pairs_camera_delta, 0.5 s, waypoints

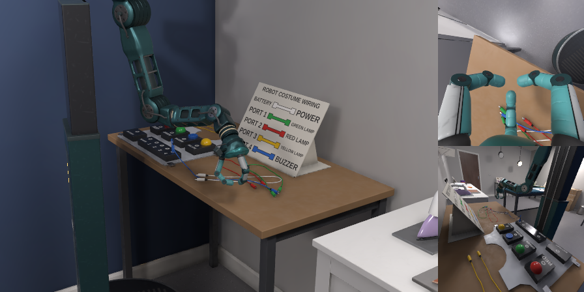R 62 125 1894, 14 99 5, -45 2 89, 24, tips 0 -20 136, 18 10 137, -18 10 137. Base. Camera 825, 0 -94 -33

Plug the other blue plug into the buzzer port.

position x=+0 y=+0 z=+1 rotation rx=+0.0 ry=+0.0 rz=-0.1 grip=+1 index index_x=+0 index_y=+0 index_z=+0 middle middle_x=+0 middle_y=+0 middle_z=+0 | base forward=+55 left=+6 turn_left=+12.5
